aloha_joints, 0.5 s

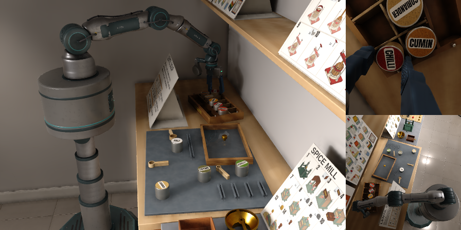R joints -19 77 51 0 52 -37, 717 238 56, -1 -1 -100, -83 55 0, 57. Torso joints 410. Base. Camera 323 -1680 847, 8 90 -43, 99 -10 -4
[-0.335, 1.351, 0.882, -0.003, 0.913, -0.650, 0.63, 0.410, 0.000, 0.000, 0.000]

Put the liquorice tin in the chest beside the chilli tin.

[-0.267, 1.162, 1.157, 0.001, 0.820, -0.612, 0.69, 0.410, 0.000, 0.000, 0.000]
